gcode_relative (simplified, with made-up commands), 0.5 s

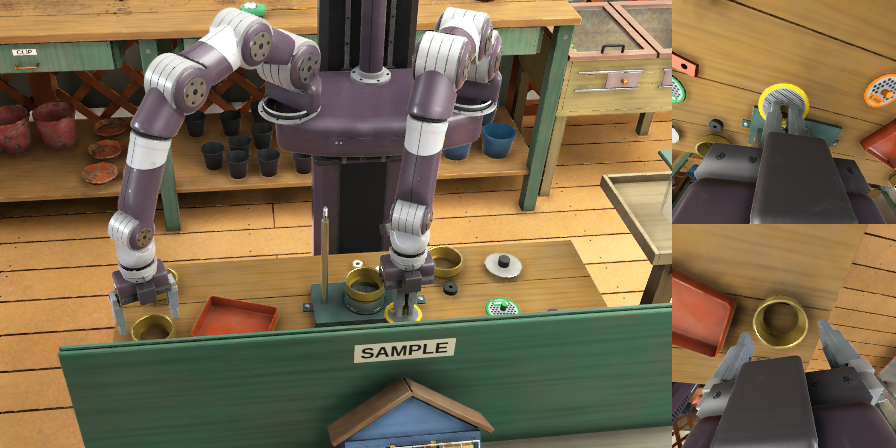R 369 -495 63, 0 0 -100, 35 -94 0, 94. L 420 3 98, 1 1 -100, 10 -100 -1, 11. Base. Camera 1502 -272 1168, -78 10 -62, 11 99 2

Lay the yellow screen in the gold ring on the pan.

T1 G91 G1 X0.0 Y0.0 Z0.0 A0.0 B0.0 C0.0 S94.0
T2 G91 G1 X-92.8 Y-49.9 Z9.6 A0.2 B0.3 C-4.6 S5.7
